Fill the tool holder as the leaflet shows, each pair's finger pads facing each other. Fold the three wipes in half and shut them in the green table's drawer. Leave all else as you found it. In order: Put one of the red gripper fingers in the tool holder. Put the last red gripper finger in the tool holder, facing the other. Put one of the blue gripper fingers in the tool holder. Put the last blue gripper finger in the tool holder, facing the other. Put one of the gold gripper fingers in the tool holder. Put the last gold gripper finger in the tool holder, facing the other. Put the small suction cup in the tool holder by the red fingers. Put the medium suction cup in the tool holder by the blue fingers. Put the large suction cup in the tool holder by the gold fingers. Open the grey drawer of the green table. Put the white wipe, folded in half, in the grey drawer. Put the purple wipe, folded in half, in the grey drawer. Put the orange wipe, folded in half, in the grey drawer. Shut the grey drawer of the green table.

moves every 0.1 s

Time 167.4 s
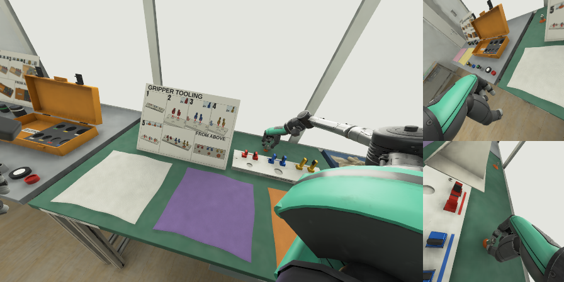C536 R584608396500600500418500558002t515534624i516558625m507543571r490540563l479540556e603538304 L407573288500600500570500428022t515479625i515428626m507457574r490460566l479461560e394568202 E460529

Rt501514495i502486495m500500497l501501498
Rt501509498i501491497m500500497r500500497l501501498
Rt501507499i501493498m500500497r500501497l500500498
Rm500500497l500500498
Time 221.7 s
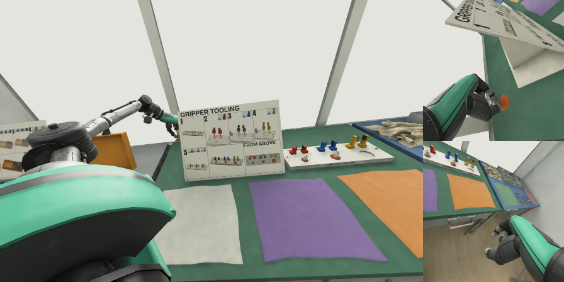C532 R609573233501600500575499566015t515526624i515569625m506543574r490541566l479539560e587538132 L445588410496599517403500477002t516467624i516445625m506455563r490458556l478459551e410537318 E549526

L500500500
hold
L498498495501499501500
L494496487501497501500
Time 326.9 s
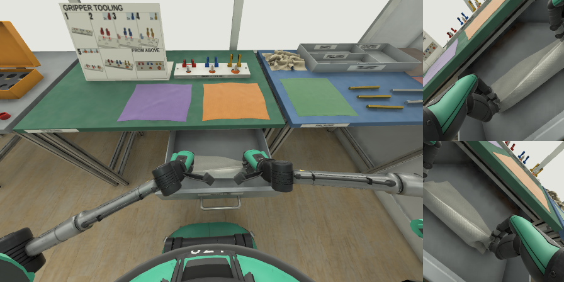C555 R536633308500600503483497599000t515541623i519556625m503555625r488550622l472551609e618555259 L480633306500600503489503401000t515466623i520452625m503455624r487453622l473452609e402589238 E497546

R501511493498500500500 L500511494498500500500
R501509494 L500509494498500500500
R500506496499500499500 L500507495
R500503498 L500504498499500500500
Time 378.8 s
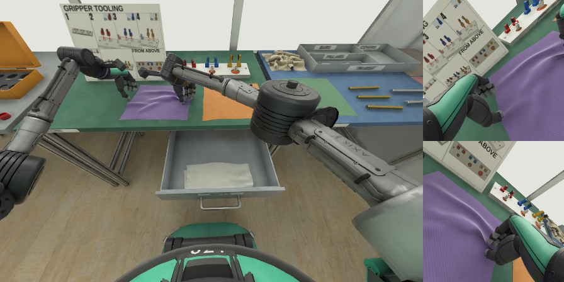C555 R469603378500600503506497600011t515523625i521547624m504550625r487555621l472552610e532547296 L413598379500600501491501400044t515483624i521424625m504424625r488423622l472421610e402565273 E497546

Rt500505499i500501500m500498500r500495500
Rt501518497i499497499m500499499r500493500
Rt502528492i499491496m501496497
Rt504534488i499487494m501494496
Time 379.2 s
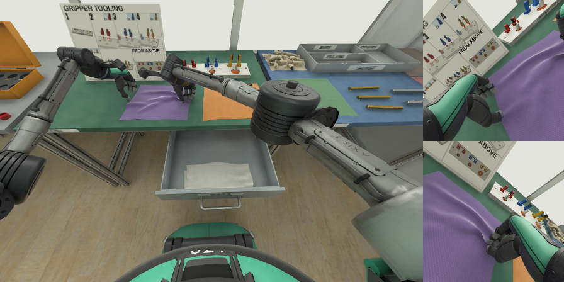C555 R469603379500600503506497600000t515532624i521546624m504548624r487548622l472549610e532547296 L413598379500600501491501400044t515483624i521424625m504424625r488423622l472421610e402565272 E497546

R501502501t503528489i499487494m501493497
R501503501
R501504501i500486493
R501504501t504527489i500485493m500492496
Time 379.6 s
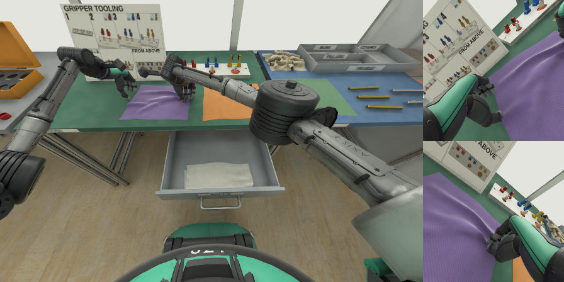C555 R469603379500600504506496600000t515534624i519546624m505548625r487547621l472549610e531547296 L413598379500600501491501400044t515483624i521424625m504424625r488423622l472421610e402565273 E497546

R501504501
R501504501t503527489
R501504501t503528488m499491496
R501504501
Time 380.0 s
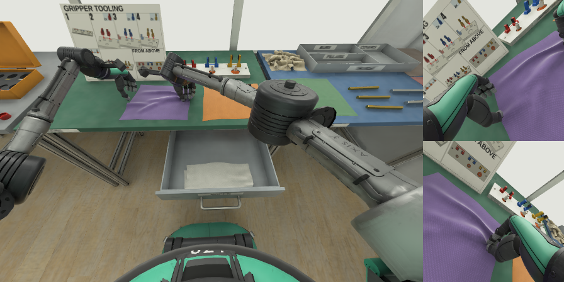C555 R469603380500600504506496600000t515534624i521545624m505547625r487547621l472549610e531546296 L413598379500600501491501400044t515483624i521424625m504424625r488423622l472421610e402565273 E497546

R501505501
R501505501t503529488
R501505501
hold
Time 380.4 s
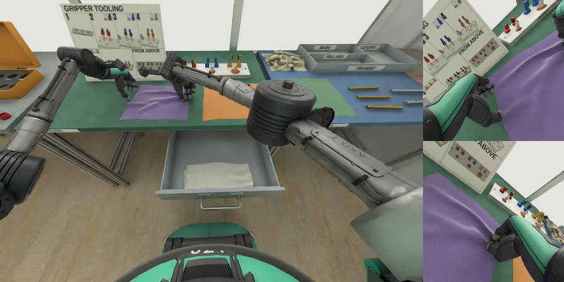C555 R468603380500600504506496600000t516534624i521546624m504545624r487547621l472549610e530546296 L413598379500600501491501400044t515483624i521424625m504424625r488423622l472421610e402566273 E497546

R502505501
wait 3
R502505501
hold
hold
R502504501
R502502501499500500500
R502501501498500500500
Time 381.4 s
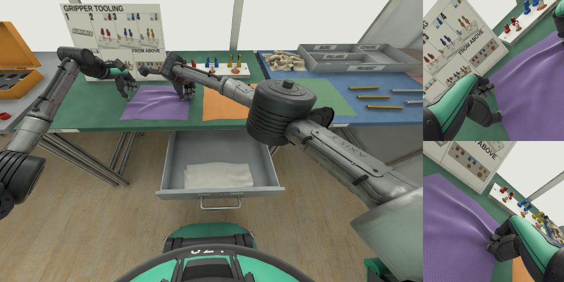C555 R469603380500600503506497600000t516534624i521546624m504545624r487547621l472549610e530546296 L413598379500600501491501400044t515483624i521424625m504424625r488423622l472421610e402565273 E497546

R501499500498500500500
R500497499498500500500
R500496499498500500500
R500495499498500500500
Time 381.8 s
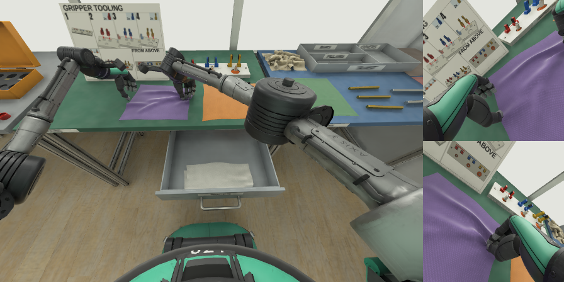C555 R469601380500600500506500600000t515536624i521546624m504543623r487547621l472549610e529545295 L413598379500600501491501400044t515483624i521424625m504424625r488423622l472421610e402565272 E497546

R500496499
R500498500499500500500
Rt504520491
hold
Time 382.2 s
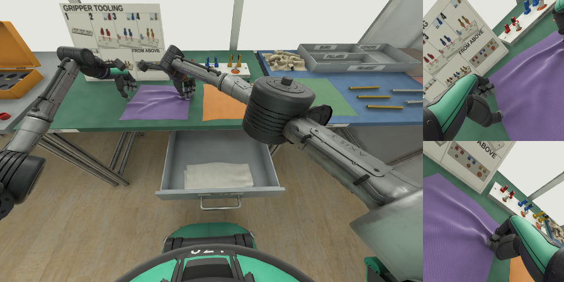C555 R469601380500600498506502600000t513542622i521545624m504544624r487547621l472549610e528544295 L413598379500600501491501400044t515483624i521424625m504424625r488423622l472421610e402565272 E497546

hold
R500499500i498487493
R500498500t504508496i500499499m500506500r499509502l497508502
R500497500t502484502i501520503m499525503r498522502l497521502
R501496500t501468503i500535502m499539504r498534501l500533500
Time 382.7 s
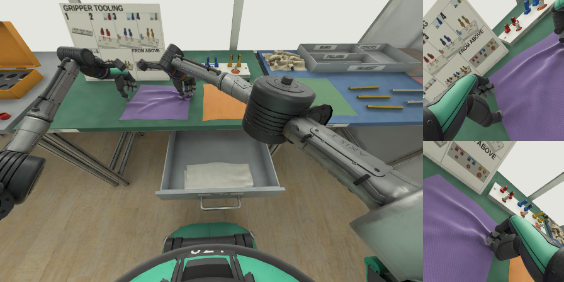C555 R469600380500600498506502600004t515538622i522556626m503559626r486561623l469563612e528544295 L413598379500600501491501400044t515483624i521424625m504424625r488423622l472421610e402565272 E497546

R501495499t501466503i500530501m500531501r500524500l503527498
R500495499i499521498m501518498r502512498l503517498
R500496500r502507498l502508498
R500496500
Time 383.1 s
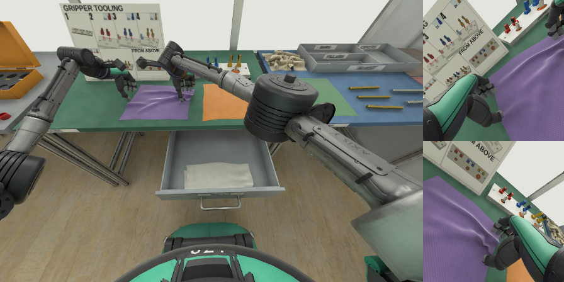C555 R469598380500600498506502600058t515510624i521583625m504584625r487580622l472585610e528544295 L413598379500600501491501400044t515483624i521424625m504424625r488423622l472421610e402565272 E497546

R500496500
hold
hold
R500499499
hold
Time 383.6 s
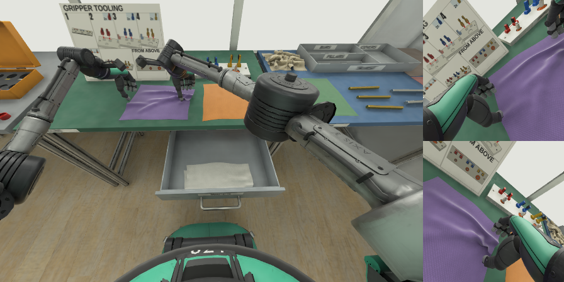C555 R469597380500600498506502600060t515509624i521584625m504584625r487585621l472587609e529543296 L413598379500600501491501400044t515483624i521424625m504424625r488423622l472421610e402565272 E497546

hold
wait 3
R499500500t500508500i500494500m500495500r500494500l500493500
R498501500t500513500i500488500m500489500r500489500l500487500 L499500500500501500500
R498502499501499500500m500488500r500489500 L497500499
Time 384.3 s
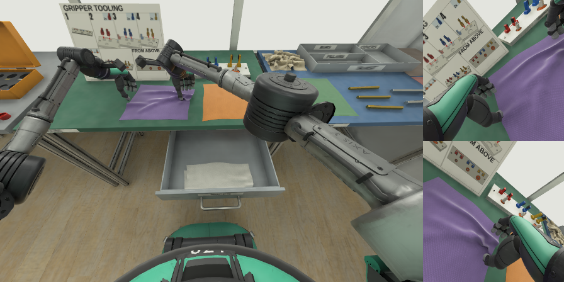C555 R468598380500600498506502600049t515515624i521579625m504580625r487579621l472580609e528543295 L413598379500600501490501400044t515483624i521424625m504424625r488423622l472421610e402565272 E497546

R498503498501498500500i500497500m500499500r500495500l500496500 L496499499500502500500
R498504499501498500500t500499500i500499500m500499500l500499500 L497499499
R496504499501498500500t500499500m500499500r500499500 L497499500500502500500
R496503498t501509498i500493499m500494499l500499500 L496500500
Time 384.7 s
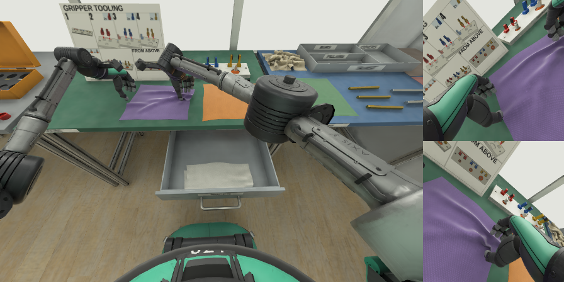C555 R467599379500600500503500600039t515520624i521574625m504575625r487574621l472575609e528544295 L411598379500600501488501401044t515483624i521424625m504424625r488423622l472421610e402565272 E497546

R497503498500498500500t500501500i500499500m500499500 L496499500500502500500
R498502499t500505500i500498500m500499500 L497499499
R499502500501499500500t500497502i500502501
Rt500498501
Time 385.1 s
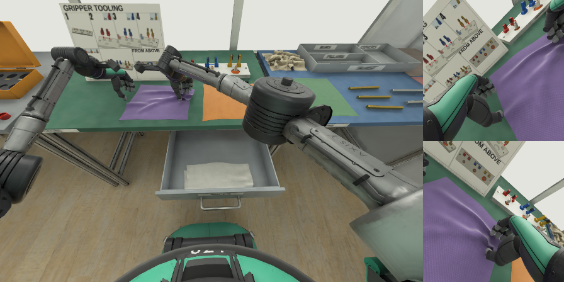C555 R466600379500600501501499600032t515524624i521571625m504572625r487573621l472575609e528545295 L410598379500600501486501401044t515483624i521424625m504424625r488423622l472421610e402565272 E497546

R500500500
hold
L499500500
hold
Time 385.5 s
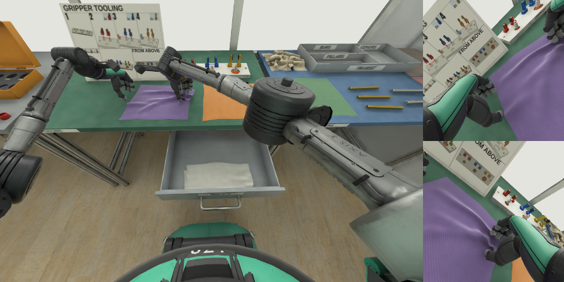C555 R466600379500600501501499600035t515522625i521572626m504572625r487573621l472575609e528545295 L410598379500600501486501401044t515483624i521424625m504424625r488423622l472421610e402565272 E497546

hold
R500501499
R500502499
R501504500
R500505500
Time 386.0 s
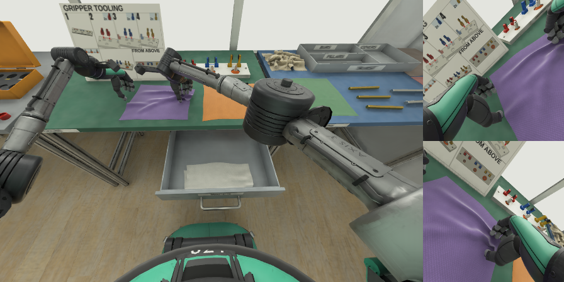C555 R466601379500600501501499600035t515522625i521572626m504572625r487573621l472575609e528545295 L410598379500600501486501401044t515483624i521424625m504424625r488423622l472421610e402565272 E497546

R500505500
R500503500
hold
hold
R500500499
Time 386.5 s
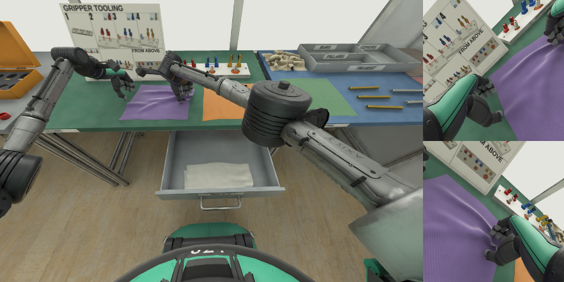C555 R466603379500600501501499600035t515522625i521572626m504572625r487573621l472575609e527546294 L410598379500600501486501401044t515483624i521424625m504424625r488423622l472421610e402565272 E497546

hold
hold
R501502500
R501504500
hold
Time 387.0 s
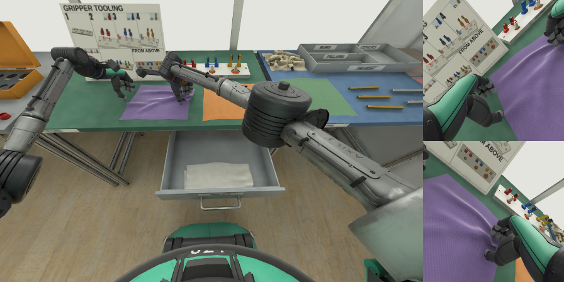C555 R466603379500600501501499600035t515522625i521572626m504572625r487573621l472575609e527546294 L410598379500600501486501401044t515483624i521424625m504424625r488423622l472421610e402565272 E497546

hold
hold
Rt500505500i500494500m500496501r500495500l500494500
R500502499
R500502498t500506500i500494500m500495500r500495500l500494500
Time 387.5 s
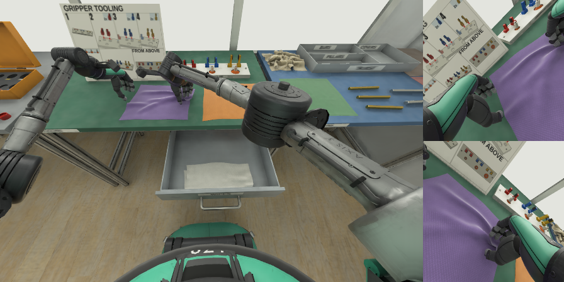C555 R466603379500600501501499600030t515523625i521568626m504569626r487569621l472570609e528546295 L410598379500600501486501401044t515483624i521424625m504424625r488423622l472421610e402565272 E497546

R500502498t500506499i500497499m500498499r500494500l500495500
R501502498t501517495i499491497m500495498r500493500l500494500
R500502498t502526492i499487496m500493498
R500502498t502522493
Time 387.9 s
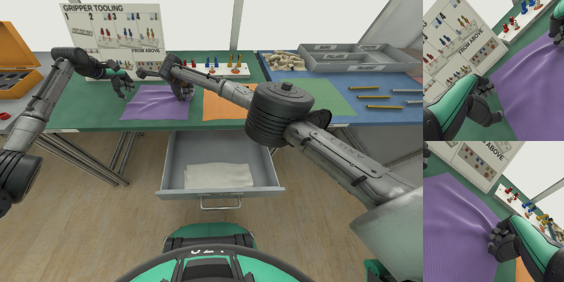C555 R466604378500600501501499600002t516543620i520557623m504563624r487561621l472563609e529547295 L410598379500600501486501401044t515483624i521424625m504424625r488423622l472421610e402565272 E497546

R499500497t501509497i500495499r500498500l500498500
R500500497t500501500i500498500r500497500l500497500
Rt500497502i500499501m500500501
R500500499t500495502r500497500l501497500
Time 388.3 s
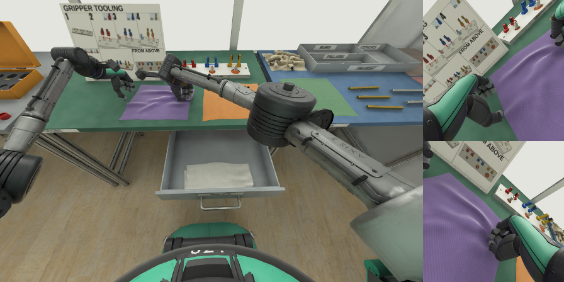C555 R466604377500600501501499600002t516542621i520558624m504561624r487559621l472560609e530547295 L410598379500600501486501401044t515483624i521424625m504424625r488423622l472421610e402565272 E497546

Rt500494502i500500501
Rt500495502r500497500l500498500
Rt500496502
Rt500496501i500501500l500499500
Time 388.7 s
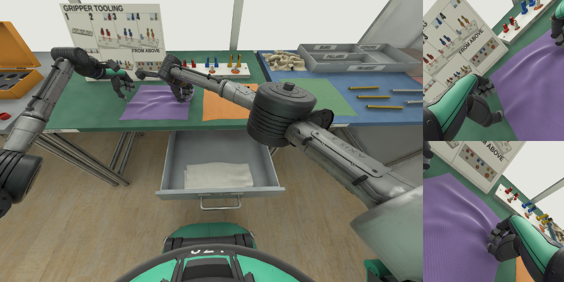C555 R466604377500600501501499600007t516537623i520558625m504561624r487556621l472558609e530547295 L410598379500600501486501401044t515483624i521424625m504424625r488423622l472421610e402565272 E497546

R501502499m500500501l500499500
R501503500t500497501
hold
hold
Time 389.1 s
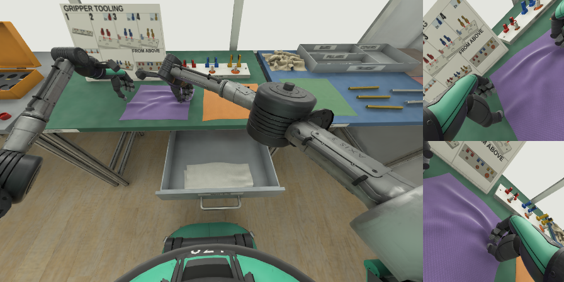C555 R466604377500600501501499600008t516536623i520558624m504561625r487555621l472557609e530547296 L410598379500600501486501401044t515483624i521424625m504424625r488423622l472421610e402565272 E497546

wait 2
Rt500506498i500496499m500498499
Rt501515494i500491497m500495498
Rt502524490i500487495m500493497
hold
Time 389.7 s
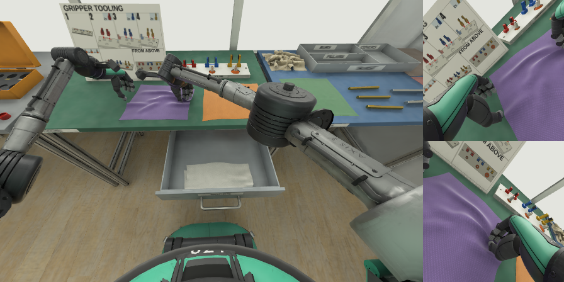C555 R466604377500600501501499600000t516542621i521555624m504556623r487555621l472557609e530547295 L410598379500600501486501401044t515483624i521424625m504424625r488423622l472421610e402565272 E497546

R500502499r500499500l500499500
Ri499489496m501497500r500498500l500498500
Rt503518492i499488496
hold
Rt503519491i499487495m500496498r500498500l500498500
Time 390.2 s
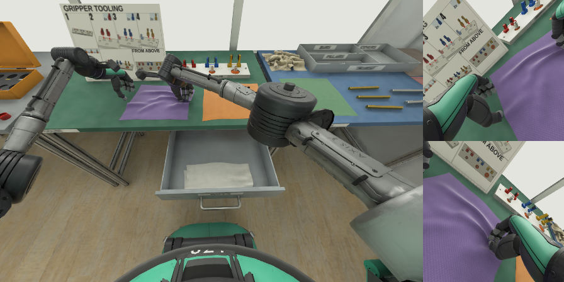C555 R466604377500600501501499600000t515543622i521555624m504554623r487553622l472555609e530547296 L410598379500600501486501401044t515483624i521424625m504424625r488423622l472421610e402565272 E497546

Ri499486495
R500501500
R500499500499500500500
R499497499t503520491m500496499r500499500l501499500
R499495499
